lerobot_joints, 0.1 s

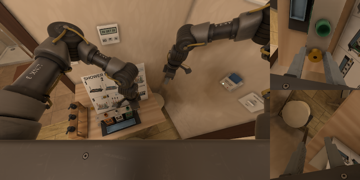R joints 109 25 -124 103 -61 11 -83, 526 -215 1011, 0 0 -100, -94 35 0, 36. L joints 94 1 -113 119 -62 -13 -47, 373 -1 941, 5 -15 -99, 95 32 0, 34. Torso joints 813. Base. Head 0 56. Camera 121 0 1497, 56 0 -83, 0 -100 0
{"right_j1.pos": 109.4, "right_j2.pos": 24.8, "right_j3.pos": -124.2, "right_j4.pos": 103.3, "right_j5.pos": -61.2, "right_j6.pos": 11.2, "right_j7.pos": -83.3, "right_grip.pos": 33, "left_j1.pos": 94.0, "left_j2.pos": 0.8, "left_j3.pos": -112.6, "left_j4.pos": 118.5, "left_j5.pos": -61.5, "left_j6.pos": -13.3, "left_j7.pos": -47.0, "left_grip.pos": 31, "t1.pos": 813.2, "forward.pos": 0.0, "left.pos": 0.0, "turn_left.pos": 0.0, "pan.pos": -0.1, "tilt.pos": 56.2}

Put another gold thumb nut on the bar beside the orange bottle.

{"right_j1.pos": 109.4, "right_j2.pos": 24.8, "right_j3.pos": -124.2, "right_j4.pos": 103.3, "right_j5.pos": -61.2, "right_j6.pos": 11.2, "right_j7.pos": -83.3, "right_grip.pos": 33, "left_j1.pos": 95.1, "left_j2.pos": 1.0, "left_j3.pos": -111.8, "left_j4.pos": 119.3, "left_j5.pos": -61.9, "left_j6.pos": -12.4, "left_j7.pos": -46.3, "left_grip.pos": 31, "t1.pos": 813.3, "forward.pos": 0.0, "left.pos": 0.0, "turn_left.pos": 0.0, "pan.pos": -0.1, "tilt.pos": 56.2}
